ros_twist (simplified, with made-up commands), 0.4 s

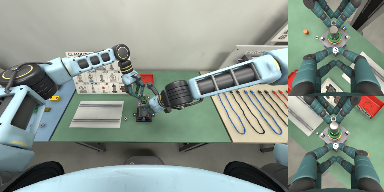R 375 -37 188, 33 29 -90, 66 -75 0, 8, tips 19 -13 131, 19 12 131, -19 7 129, -19 -6 128. L 449 37 186, -34 -30 -89, -66 75 0, 9, tips 19 11 131, 19 -14 131, -19 -7 128, -19 7 129. Base. Head 0 54. Camera 126 0 621, 58 0 -81, 0 -100 0

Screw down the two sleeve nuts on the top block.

right_twist: {linear: {x: -0.005, y: 0.011, z: 0.001}, angular: {x: 0.00, y: 0.00, z: -0.64}}
right_gripper: {position: 0.000}
right_thumb: {thumb_x: 0.000, thumb_y: 0.000, thumb_z: 0.000}
right_index: {index_x: 0.000, index_y: 0.000, index_z: 0.000}
right_middle: {middle_x: 0.000, middle_y: 0.000, middle_z: 0.000}
right_ring: {ring_x: 0.000, ring_y: 0.000, ring_z: 0.000}
left_twist: {linear: {x: 0.007, y: -0.011, z: 0.001}, angular: {x: 0.00, y: 0.01, z: -0.65}}
left_gripper: {position: 0.000}
left_thumb: {thumb_x: 0.000, thumb_y: 0.000, thumb_z: 0.000}
left_index: {index_x: 0.000, index_y: 0.000, index_z: 0.000}
left_middle: {middle_x: 0.000, middle_y: 0.000, middle_z: 0.000}
left_ring: {ring_x: 0.000, ring_y: 0.000, ring_z: 0.000}
cmd_vel: {linear: {x: 0.000, y: 0.000}, angular: {z: 0.000}}
head: {pan: 0.00, tilt: 0.00}
